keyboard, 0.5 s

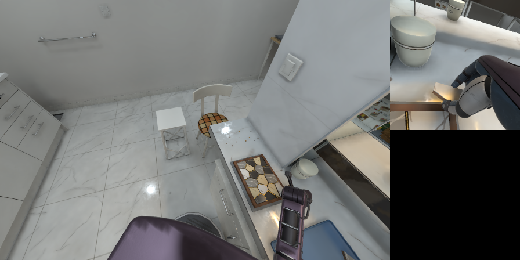R 461 659 153, 10 93 36, 98 -3 -20, 12, tips 12 23 104, 13 57 105, 5 38 54, -9 35 48, -18 35 44. Base. Camera 727, 0 79 62, 100 0 0

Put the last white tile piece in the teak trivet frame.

> a51 f6 w120 q10 x12
